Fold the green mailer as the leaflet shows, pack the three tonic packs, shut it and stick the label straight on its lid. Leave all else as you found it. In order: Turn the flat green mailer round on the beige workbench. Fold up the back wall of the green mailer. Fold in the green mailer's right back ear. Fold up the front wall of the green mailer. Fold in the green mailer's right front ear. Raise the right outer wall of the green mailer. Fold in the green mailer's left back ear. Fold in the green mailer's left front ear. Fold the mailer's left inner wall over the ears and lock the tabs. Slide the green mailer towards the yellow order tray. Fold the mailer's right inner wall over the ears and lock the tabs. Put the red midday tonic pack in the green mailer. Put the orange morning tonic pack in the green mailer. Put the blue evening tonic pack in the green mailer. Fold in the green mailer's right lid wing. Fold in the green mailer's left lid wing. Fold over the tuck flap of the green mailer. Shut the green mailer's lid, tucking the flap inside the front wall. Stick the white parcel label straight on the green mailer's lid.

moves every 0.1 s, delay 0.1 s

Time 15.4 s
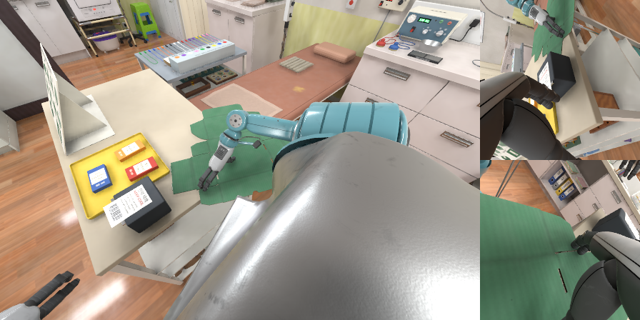C552 R479637343488599507441498419096t515463605i521630607m504631608e561582335 L409604244461590520456501410096t515512623i521394624m504394625e433594156 E438552

hold
R503508497i501498501
R502501497m505494504
R502494498501498498500t498504503
R500492502502504499500i501499500
R497493507504510501500t500500501i500501499m500498500
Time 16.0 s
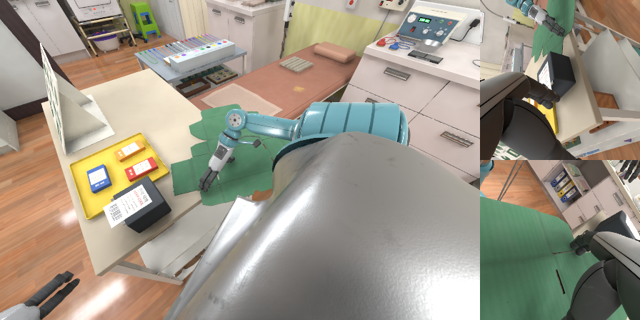C552 R480635343489599508439500420096t514466607i522628608m509626612e562580336 L409603244461590520456501410096t515512623i521394624m504394625e433594156 E438552

R495497509504515502500t501498499i499501499m496504497
R493499511505517503500e506507488
R493500512505518503500i499501500m497504498
R494500511505519503500t501499499
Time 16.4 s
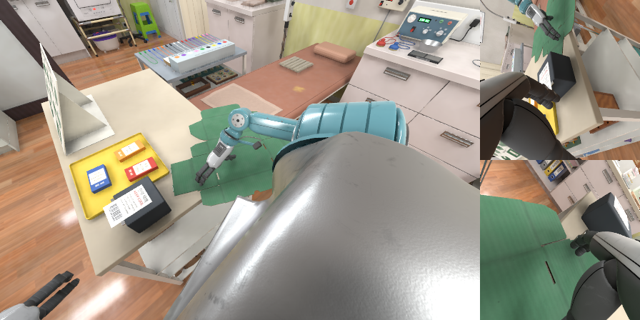C552 R477634348489598517422502437096t514464607i521629607m505629609e565583332 L409603244461590520456501410096t515512623i521394624m504394625e433594156 E438552

R494500511505519503500m499501499
R494500512504519503500
R493500512504519503500
R493500512505518503500
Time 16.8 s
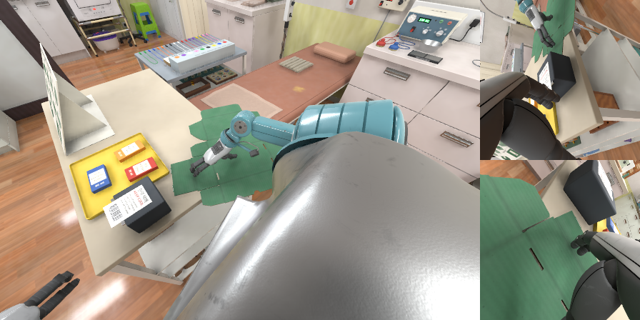C552 R475634353491596526408501462096t515464606i521630607m504630608e566587326 L409604244461590520456501410096t515512623i521394624m504394625e433594156 E438552

R493500511505518503500
R494501511505518503500
R495503510504515502500
R496506507503512502500
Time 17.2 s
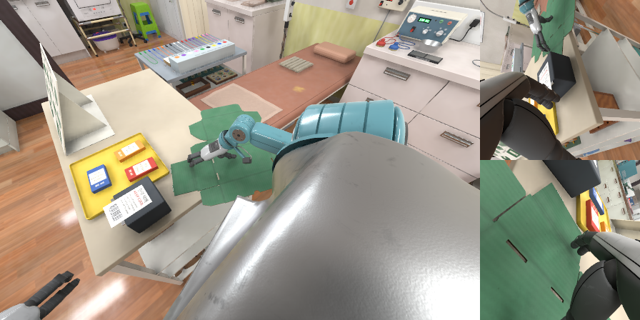C552 R472634358494594533401499484096t515464606i521630607m504630608e563593319 L409604244461590520456501410096t515512623i521394624m504394625e433594156 E438552

R498511504502507501500
R501514501e497507491
R507510499501499500500e505501494
R514508497500497499500e512496495
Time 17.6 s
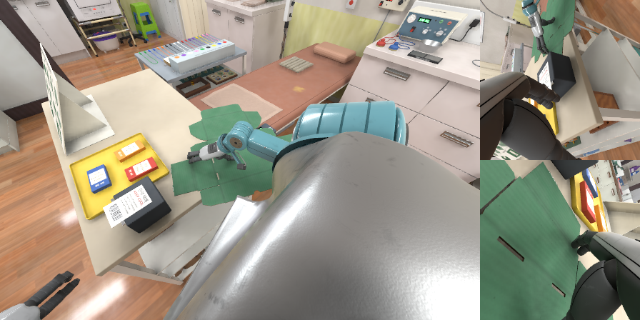C552 R472637360495593536400498492096t514463605i520631606m504630608e562595316 L409603244461590520456501410096t515512623i521394624m504394625e433594156 E438552

R516507494499494499500t503501502i502497502e516491498
R514507490499492500500e517488501
R510507486499488500500t504501502i503496503e516486506
R507507483499483500500t506501501i504496503e514485510
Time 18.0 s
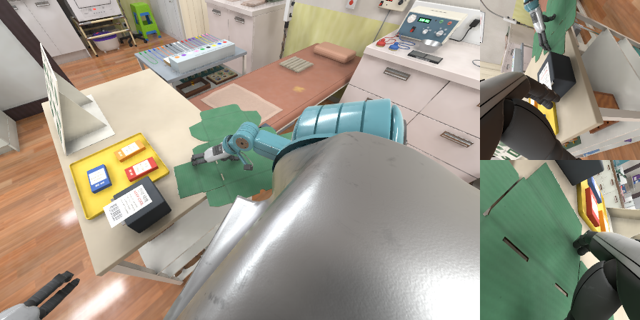C552 R477637356492593536402499481096t511464606i518632605m504630608e569591317 L409604244461590520456501410096t515512623i521394624m504394625e433594156 E438552

R505507481499481500500t507501501i505496503e512484512
R505507481499481499500t508501501i506495503
R505507481499481499500t508501502i506495504
R505507482499481499500t508501502i507495504
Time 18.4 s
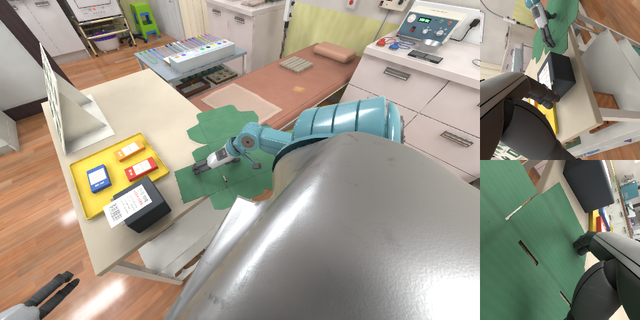C552 R477637350484593533409499459096t513463605i518631605m504630608e573584323 L409603244461590520456501410096t515512623i521394624m504394625e433594156 E438552

R506507482499481499500t507502503i507495505
R507507484499482499500t507502503i508494505
R505508489499488499500
R503508493i508493505
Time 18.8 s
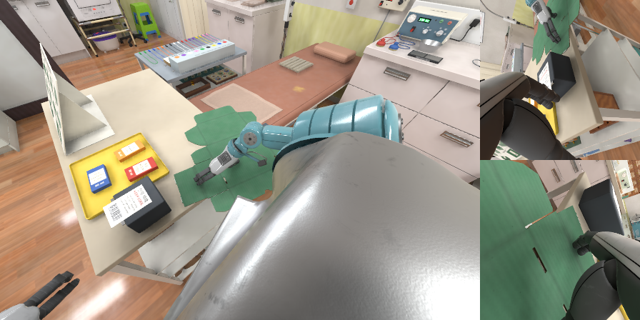C552 R479637344476593528422499438096t516463605i519631606m504630608e574578328 L409603244461590520456501410096t515512623i521394624m504394625e433594156 E438552

Rt506503503
Rt505503503i508493505
R502508498499497499500
R499509500499492499500i509492505
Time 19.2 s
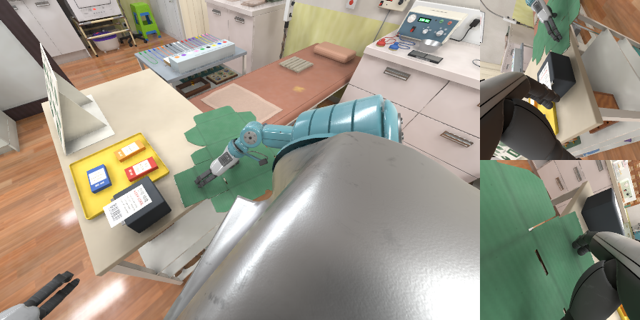C552 R479637344476593528422499438096t516463605i520631606m504630608e574578328 L409603244461590520456501410096t515512623i521394624m504394625e433594156 E438552

R496509503500486499500
R494509505500484499500t501504504
R492509505500484500500t499504504
R492509502500486500500t497505504
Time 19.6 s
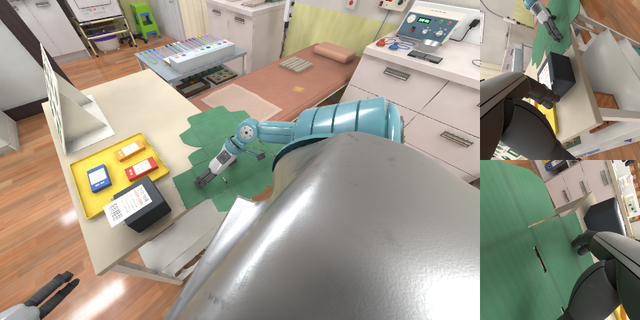C552 R476636345473593524432499426096t521462605i522631606m504630608e569577335 L409603244461590520456501410096t515512623i521394624m504394625e433594156 E438552

R491509498500488500500t496505504i506491506
R490509495500490499500t496505504
R490507494500491499500t497505504
R494496496t498505504
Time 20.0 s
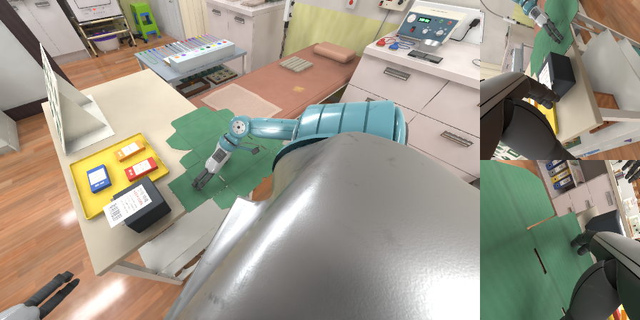C552 R472636344469593519443498418096t516463605i523630607m504630608e563578337 L409603244461590520456501410096t515512623i521394624m504394625e433594156 E438552

R499481499i505493505
R503465503502498499500t499502502i502496503
R505457504t500498499i496504498
R504471503t500497497i494507495
